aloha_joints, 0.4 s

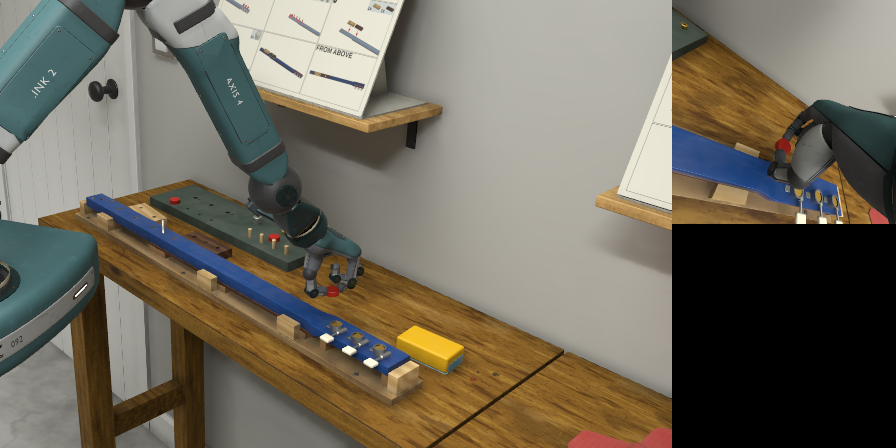R joints -45 34 119 -10 0, 423 388 944, 0 1 -100, 71 71 0, 9, tips 18 30 106, 18 63 108, 6 45 63. Torso joints 709. Base. Camera 682 -700 1547, -21 89 -39, 97 25 5
[-0.790, 0.602, 2.070, -0.178, 0.009, 0.09, 0.018, 0.030, 0.106, 0.018, 0.063, 0.108, 0.006, 0.045, 0.063, 0.709, 0.000, 0.000, 0.000]

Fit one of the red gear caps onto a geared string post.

[-0.584, 0.607, 2.056, -0.172, -0.002, 0.00, 0.018, 0.033, 0.105, 0.019, 0.058, 0.106, 0.006, 0.045, 0.063, 0.709, 0.000, 0.000, 0.000]
